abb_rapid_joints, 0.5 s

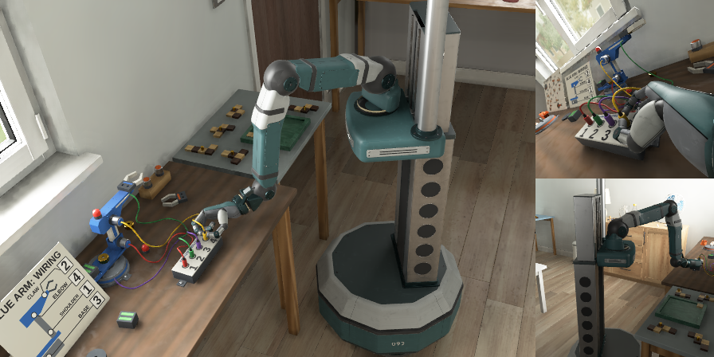R joints -30 67 104 -66 77, 602 356 764, 34 88 -34, 93 -36 3, 1, tips 19 35 106, 20 57 108, 6 44 66. Torso joints 579. Base. Camera 294 1569 1896, 7 -79 -61, -100 -1 -9
MoveAbsJ [-30.1,66.7,104.1,-66.0,76.7], vmax, fine, tool0;
g_MoveTo 1.1;
Set_thumb [18.6,34.6,106.3];
Set_index [20.5,57.3,108.0];
Set_middle [6.0,44.0,65.5];
Set_torso [578.6];
Set_base [0.0,0.0,0.0];

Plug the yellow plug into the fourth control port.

MoveAbsJ [-30.1,66.7,104.0,-66.0,76.6], vmax, fine, tool0;
g_MoveTo 13.9;
Set_thumb [17.1,26.9,107.3];
Set_index [17.5,66.3,107.9];
Set_middle [6.0,43.5,73.8];
